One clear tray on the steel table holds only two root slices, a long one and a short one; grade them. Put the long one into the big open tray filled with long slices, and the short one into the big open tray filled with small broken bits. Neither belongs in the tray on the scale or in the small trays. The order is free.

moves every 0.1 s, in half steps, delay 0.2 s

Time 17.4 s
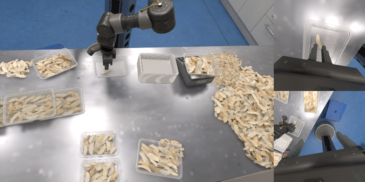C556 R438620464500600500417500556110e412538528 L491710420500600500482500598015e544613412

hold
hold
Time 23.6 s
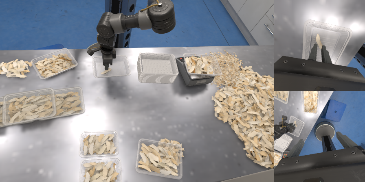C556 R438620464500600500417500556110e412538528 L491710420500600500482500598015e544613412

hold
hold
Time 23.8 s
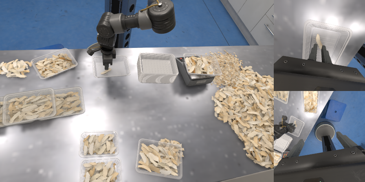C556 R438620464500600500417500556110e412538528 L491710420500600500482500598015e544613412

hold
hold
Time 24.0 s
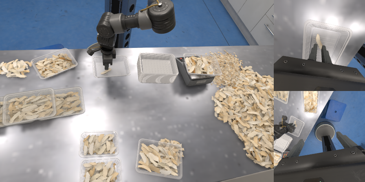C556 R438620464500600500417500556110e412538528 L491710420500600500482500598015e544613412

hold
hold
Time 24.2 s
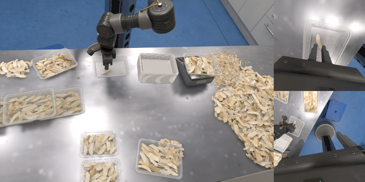C556 R438620464500600500417500556110e412538528 L491710420500600500482500598015e544613412

hold
hold
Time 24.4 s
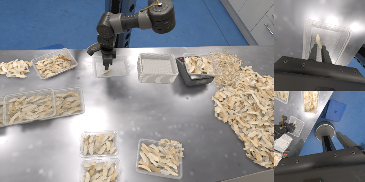C556 R438620464500600500417500556110e412538528 L491710420500600500482500598015e544613412

hold
hold
hold
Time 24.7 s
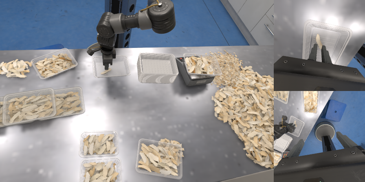C556 R438620464500600500417500556110e412538528 L491710420500600500482500598015e544613412

hold
hold
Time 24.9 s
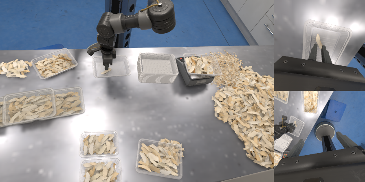C556 R438620464500600500417500556110e412538528 L491710420500600500482500598015e544613412

hold
hold
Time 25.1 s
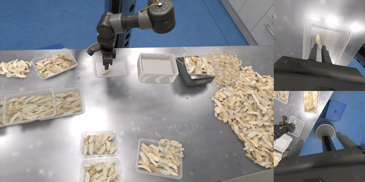C556 R438620464500600500417500556110e412538528 L491710420500600500482500598015e544613412

hold
hold
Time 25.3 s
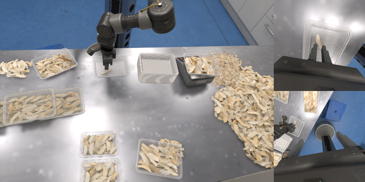C556 R438620464500600500417500556110e412538528 L491710420500600500482500598015e544613412

hold
hold
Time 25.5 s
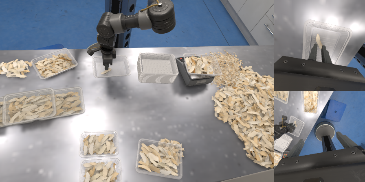C556 R438620464500600500417500556110e412538528 L491710420500600500482500598015e544613412

hold
hold
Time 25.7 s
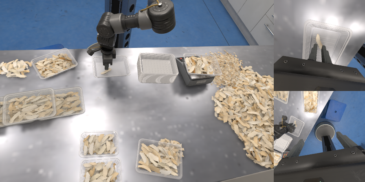C556 R438620464500600500417500556110e412538528 L491710420500600500482500598015e544613412

hold
hold
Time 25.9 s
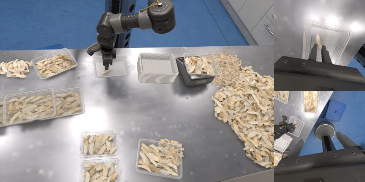C556 R438620464500600500417500556110e412538528 L491710420500600500482500598015e544613412

hold
hold
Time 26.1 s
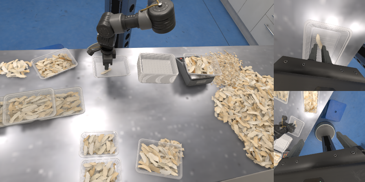C556 R438620464500600500417500556110e412538528 L491710420500600500482500598015e544613412

hold
hold
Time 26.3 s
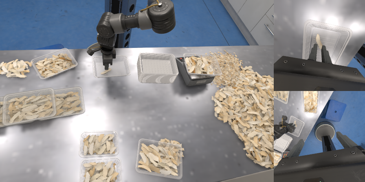C556 R438620464500600500417500556110e412538528 L491710420500600500482500598015e544613412

hold
hold
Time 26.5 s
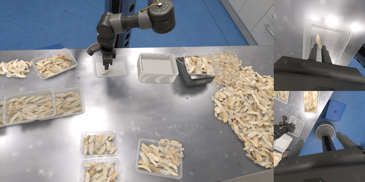C556 R438620464500600500417500556110e412538528 L491710420500600500482500598015e544613412

hold
hold
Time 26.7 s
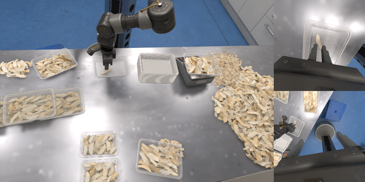C556 R438620464500600500417500556110e412538528 L491710420500600500482500598015e544613412

hold
hold
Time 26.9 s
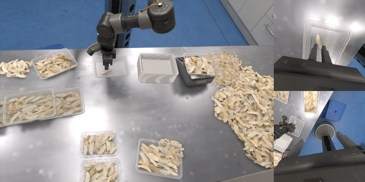C556 R438620464500600500417500556110e412538528 L491710420500600500482500598015e544613412

hold
hold
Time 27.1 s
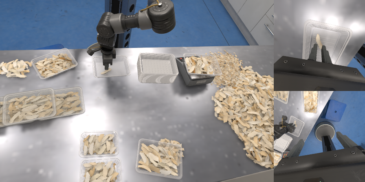C556 R438620464500600500417500556110e412538528 L491710420500600500482500598015e544613412

hold
hold
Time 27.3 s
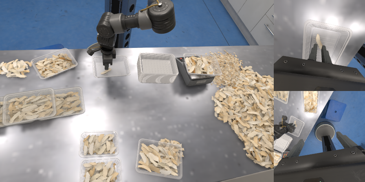C556 R438620464500600500417500556110e412538528 L491710420500600500482500598015e544613412

L500500500500496500521
L500508500500478500500
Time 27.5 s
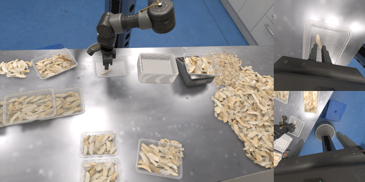C556 R438620464500600500417500556110e412538528 L491710420500600500482500598015e544613412

L501518502500458500500
L501522502500446500500
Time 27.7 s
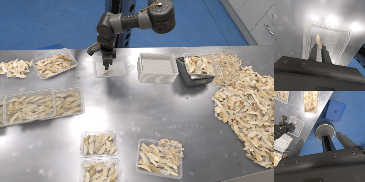C556 R438620464500600500417500556110e412538528 L491710420500600500480500598018e544613412

L501520502500444500500
L501520502500444500500
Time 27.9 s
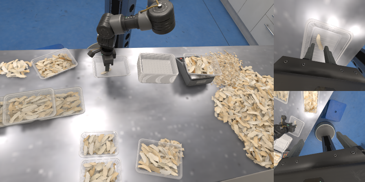C556 R438620464500600500417500556110e412538528 L491713420500600500464500593036e544615412

L501520502500448500500
L501514502500466500500e496506498
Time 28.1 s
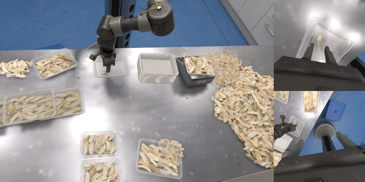C556 R438620464500600500417500556110e412538528 L491715420500600500446500584036e544617412

hold
hold
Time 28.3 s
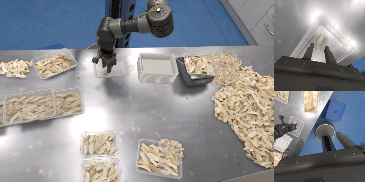C556 R438620464500600500417500556110e412538528 L491717420500600500432500573036e544618412

hold
hold
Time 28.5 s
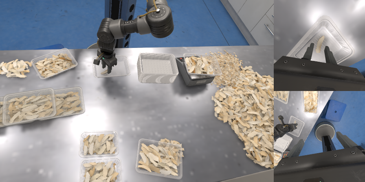C556 R438620464500600500417500556110e412538528 L491717420500600500430500572036e543618412

hold
L500502500
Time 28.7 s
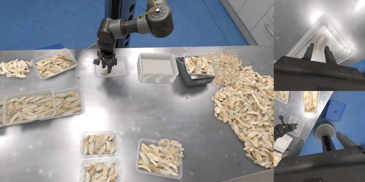C556 R438620464500600500417500556110e412538528 L491717420500600500430500572036e543618412

L502506499499496498500
L503510501499492498500
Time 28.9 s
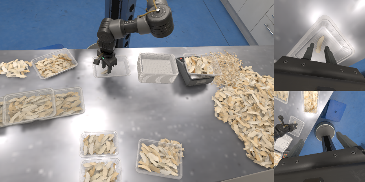C556 R438620464500600500417500556110e412538528 L491717420500600500430500572036e543618412

L501510502
L500510500
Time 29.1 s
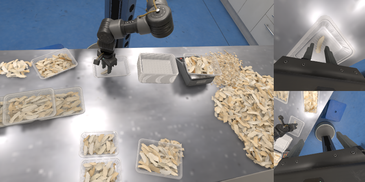C556 R438620464500600500417500556110e412538528 L491718420500600500429500571036e543619412

L500510500
L500510500
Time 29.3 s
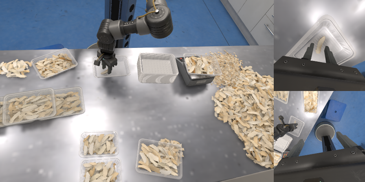C556 R438620464500600500417500556110e412538528 L491719420501600500428500569036e543619412

L500510500
L500508500
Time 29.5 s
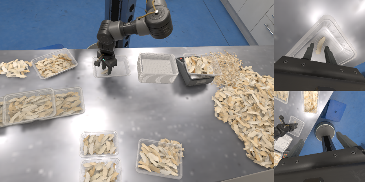C556 R438620464500600500417500556110e412538528 L492720420501600500428500569036e543620412

L500500500
hold
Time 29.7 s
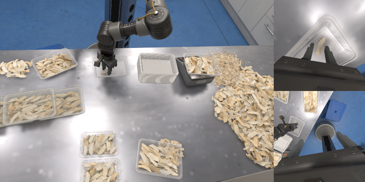C556 R438620464500600500417500556110e412538528 L491721420501600500428500569036e543620412

hold
hold
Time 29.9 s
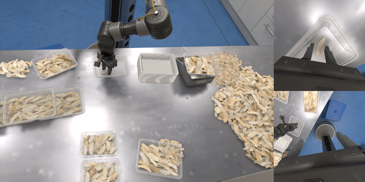C556 R438620464500600500417500556110e412538528 L492720420500600500428500569036e543620412

hold
hold
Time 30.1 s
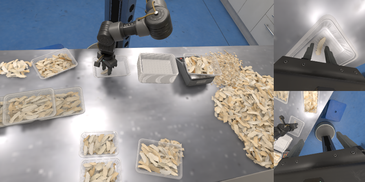C556 R438620464500600500417500556110e412538528 L492721420500600500428500569036e543620412

hold
L498500501500500500480
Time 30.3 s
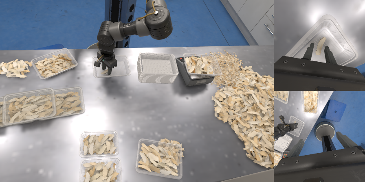C556 R438620464500600500417500556110e412538528 L492721420500600500428500569036e543620412

hold
hold
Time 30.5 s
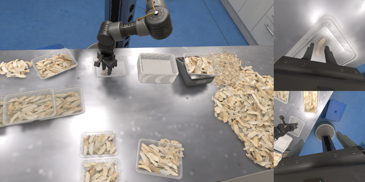C556 R438620464500600500417500556110e412538528 L492721420500600500428500569036e543620412

hold
hold
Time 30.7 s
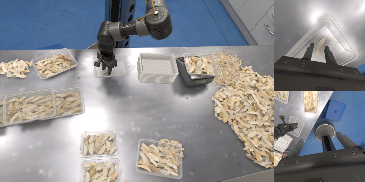C556 R438620464500600500417500556110e412538528 L491721420500600500428500569024e543620412

hold
L500496500
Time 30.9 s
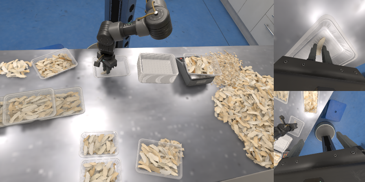C556 R438620464500600500417500556110e412538528 L491721420500600500428500569017e543620412

L500484500
L500468500
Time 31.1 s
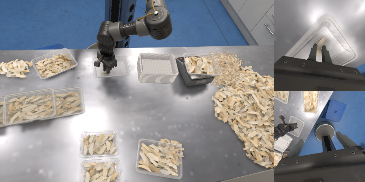C556 R438620464500600500417500556110e412538528 L491721420500600500428500569017e543620412

L500452500
L501448502
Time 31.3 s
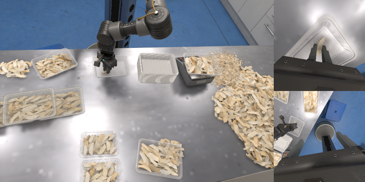C556 R438620464500600500417500556110e412538528 L491719420500600500428500569017e543619412

L501464502
L500486500500500500500
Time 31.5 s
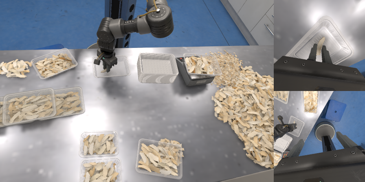C556 R438620464500600500417500556110e412538528 L491714420500600500428500569017e544616412

hold
hold
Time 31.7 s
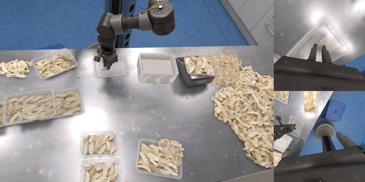C556 R438620464500600500417500556110e412538528 L491710420500600500428500569017e545614412

hold
hold
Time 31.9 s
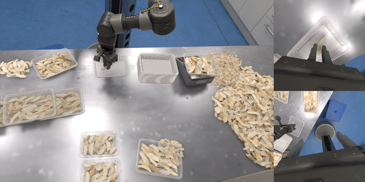C556 R438620464500600500417500556110e412538528 L491711420500600500428500569017e545615412

L509474488
L521452469498500501500
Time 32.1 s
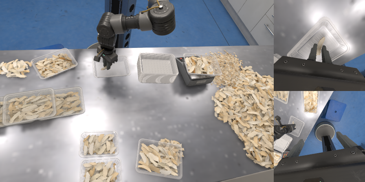C556 R438620464500600500417500556110e412538528 L491711420500600500428500569017e545615412

L538448435491498501500
L554462409485498498500e553472514
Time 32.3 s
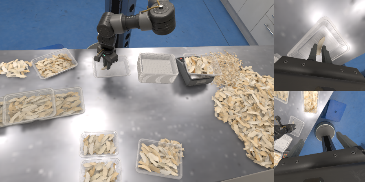C556 R438620464500600500417500556110e412538528 L492707418500600500428500569017e548612413

L565476391480498498500e557482517
L568486384476498498500e553492517
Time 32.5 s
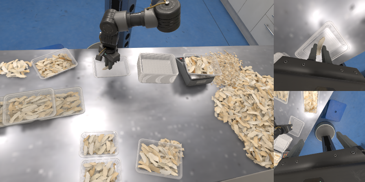C556 R438620464500600500417500556110e412538528 L497703411500600496428503569017e553609414

L569496383473496498500e547502516
L569498383470496497500
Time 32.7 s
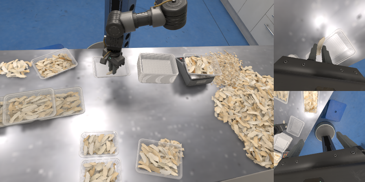C556 R438620464500600500417500556110e412538528 L504700400501599489427508568017e559608416

L569496383469496495500
L570496380467496496500
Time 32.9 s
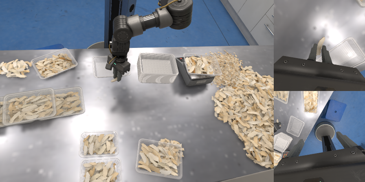C556 R438620464500600500417500556110e412538528 L510700388502598480426515566017e564609418

L568496381466494497500
L571496382466494497500e529510513
